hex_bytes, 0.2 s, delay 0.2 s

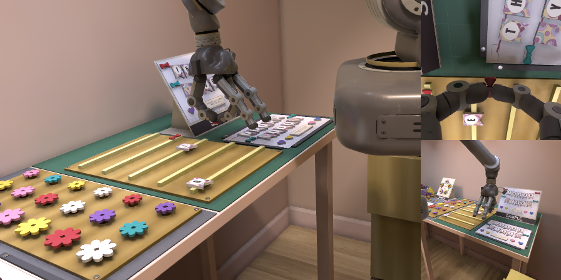R -5 269 1017, 4 100 -4, 81 -6 -58, 2, tips 0 -15 158, 30 111 167, 0 10 160, -30 111 167. Camera 321, -3 30 95, 100 9 0

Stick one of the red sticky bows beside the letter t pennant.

832803898800800800FFB800800800800800800800800800800800800
